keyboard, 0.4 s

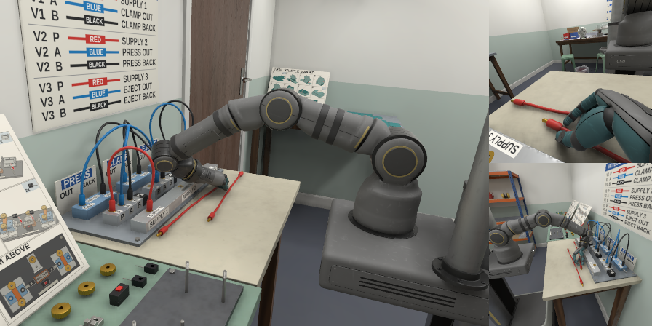R -47 390 969, 14 64 76, 97 7 -24, 5, tips 13 26 105, 13 51 106, 6 37 62. Base. Camera 402, 2 31 95, 100 -7 0

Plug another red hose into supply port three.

> d1 f2 w1 x5 thumb 0 4 0 index 0 -3 0
